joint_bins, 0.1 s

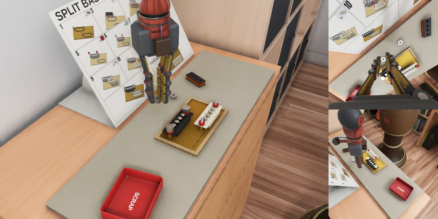R joints -15 42 26 64 0 48 -118, 716 188 859, -1 0 -100, -73 -69 1, 15. Torso joints 245. Camera 481 785 1335, 26 -73 -63, -94 -34 0

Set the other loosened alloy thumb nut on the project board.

128 131 129 127 128 125 128 17 128
